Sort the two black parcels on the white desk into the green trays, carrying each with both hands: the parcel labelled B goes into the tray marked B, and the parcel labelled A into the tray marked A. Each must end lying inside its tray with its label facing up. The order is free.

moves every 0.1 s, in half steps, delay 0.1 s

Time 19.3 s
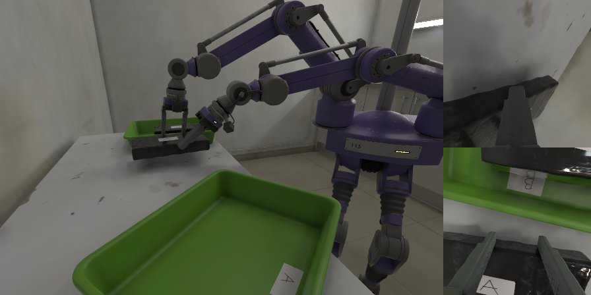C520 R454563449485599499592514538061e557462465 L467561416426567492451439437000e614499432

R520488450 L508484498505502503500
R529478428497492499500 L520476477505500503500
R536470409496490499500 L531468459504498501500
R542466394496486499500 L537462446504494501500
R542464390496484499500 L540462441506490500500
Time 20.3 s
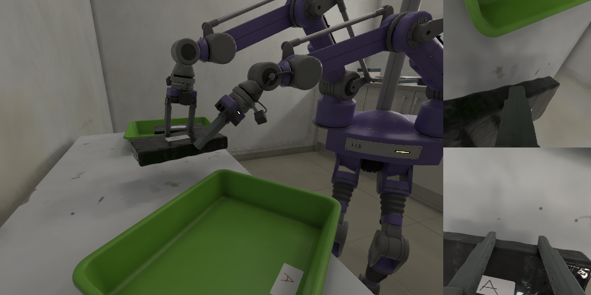C520 R467552413485599497584514553061e566458455 L485549384431570480461441429000e625478420

R546500382496480499500 L540496435508486499500
R548500382496480499500 L538496435508486499500
R550500381496480499500 L538496433506486500500
R550500381495478497500 L538496433506486500500
R550498381497478497500 L536498434506486500500
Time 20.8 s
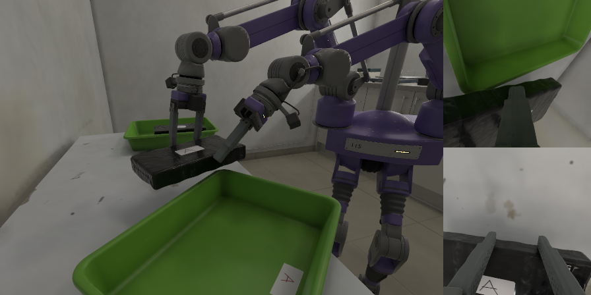C520 R476552387486599495574514566061e568462445 L499549360437572471472444422000e631474413

R551498383497480497500 L534498435506488500500
R553500382495482497500 L533496433506488500500
R555500384496482499500 L533496433507488502500
R555500384496482499500 L533498433505490503500
R558502385495484497500 L531502431505492503500
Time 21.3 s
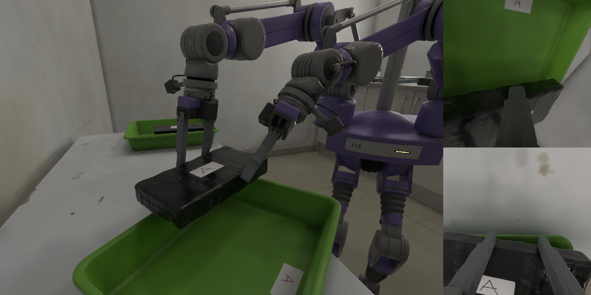C520 R485552360487599493563513577061e568471434 L512549337445575464483447417000e635473406

R557512389497486497500 L527510435505492503500
R550540408 L518536450
R541566432495494497500 L505564469
R531570459 L491568492504502505500
R524562476 L484558509
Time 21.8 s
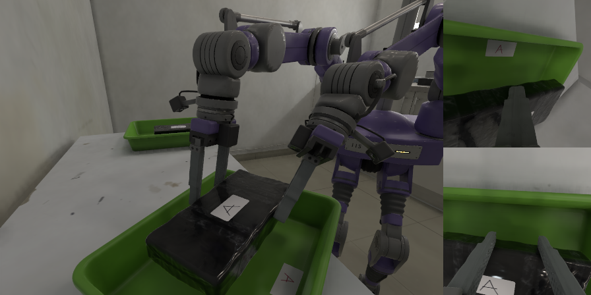C520 R493560338488599492556514582061e568489423 L522557318449576460489448415000e636479399

R522548484 L483544518
R522536484 L483536518
R520530485 L483528518
R520528485 L481524519
R520516485 L481514519
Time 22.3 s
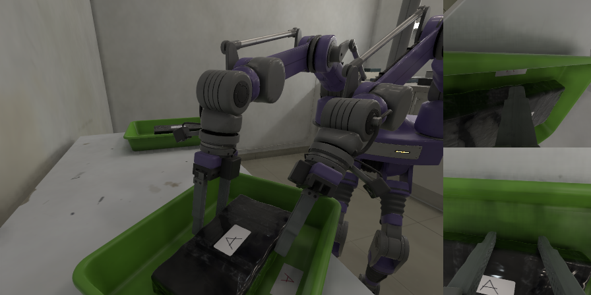C520 R494572337488599491556514582061e567493422 L523570317449576460489448415000e634485397

hold
hold
R513504489499498498500 L487502512503504501500
R505500496500500500500 L494500506
R496490501 L499488498
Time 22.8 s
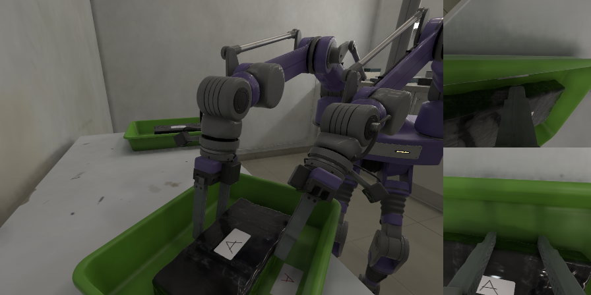C520 R494574337488599491555514582061e567493421 L523571317449576460489448415000e634486397

R490472507500500500500 L506472492
R490446509 L508444493
R496426506500500500520 L506424498500500500540
R502414506 L507414502500500500540
R506412511 L513412506500500500540
